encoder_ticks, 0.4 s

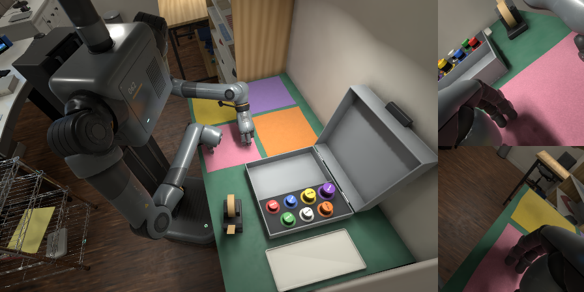R joints 18 25 -78 115 41 -61 -33, 214 110 782, 0 0 -100, -40 92 0, 50, tips 17 14 124, 27 80 125, 6 80 125, -13 40 66. L joints -21 15 -12 121 41 -76 -56, 362 173 782, 0 0 -100, -40 92 1, 50, tips 17 -14 123, 27 -80 125, 6 -80 124, -13 -40 67. Torso joints 721. Base. Camera 476 -449 1599, -22 55 -80, 97 19 -13
2251,2331,1162,3358,2515,1351,1670,50,17,14,124,27,80,125,6,80,125,-13,40,66,1807,2219,1911,3424,2512,1183,1409,50,17,-14,123,27,-80,125,6,-80,124,-13,-40,67,721,0,0,2048

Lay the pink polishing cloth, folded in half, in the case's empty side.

2249,2330,1160,3353,2514,1355,1668,50,16,14,124,27,79,125,6,79,125,-13,40,66,1807,2219,1911,3420,2512,1187,1406,50,17,-14,123,27,-80,125,6,-79,124,-13,-41,67,721,0,0,2048
